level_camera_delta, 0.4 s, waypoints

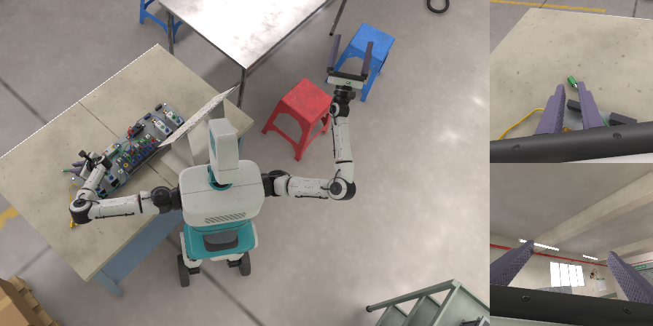R 524 1133 1067, 11 -62 77, 97 23 6, 128. L -647 1917 856, -72 67 20, 27 0 96, 22. Base. Camera 1995, 9 90 43, 99 -10 0

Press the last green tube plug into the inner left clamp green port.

R500500499 L491508502500500500514 B500500500
